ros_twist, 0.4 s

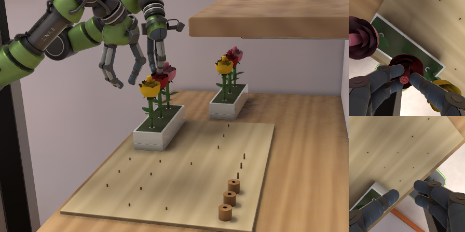R 377 -120 252, 0 0 -100, -66 -75 0, 21, tips 0 -20 145, 12 18 147, -12 18 146. L 380 149 217, 0 0 -100, 52 -85 0, 7, tips 0 12 145, 12 -12 147, -12 -12 146. Base. Camera 797 -1203 546, -25 91 -32, 97 25 -4

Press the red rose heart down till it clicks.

right_twist: {linear: {x: 0.000, y: 0.000, z: 0.000}, angular: {x: 0.00, y: 0.00, z: 0.00}}
right_gripper: {position: 0.021}
right_thumb: {thumb_x: 0.000, thumb_y: 0.000, thumb_z: 0.000}
right_index: {index_x: 0.000, index_y: 0.000, index_z: 0.000}
right_middle: {middle_x: 0.000, middle_y: 0.000, middle_z: 0.000}
left_twist: {linear: {x: 0.001, y: 0.000, z: 0.002}, angular: {x: 0.00, y: 0.00, z: 0.00}}
left_gripper: {position: 0.013}
left_thumb: {thumb_x: 0.000, thumb_y: 0.016, thumb_z: 0.003}
left_index: {index_x: 0.000, index_y: -0.012, index_z: 0.002}
left_middle: {middle_x: 0.000, middle_y: -0.010, middle_z: 0.002}
cmd_vel: {linear: {x: 0.000, y: 0.000}, angular: {z: 0.000}}
